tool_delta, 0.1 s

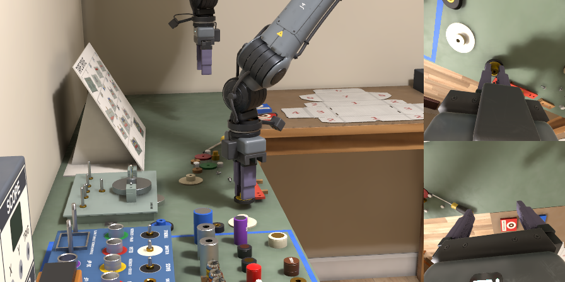R -28 346 2020, -1 100 -3, -14 3 99, 94. L 60 490 1351, 0 100 0, -43 0 90, 17. Base. Camera 526, 0 27 96, 100 2 0

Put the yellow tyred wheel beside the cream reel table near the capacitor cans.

R500500500 L487457499500500500484 B500500500
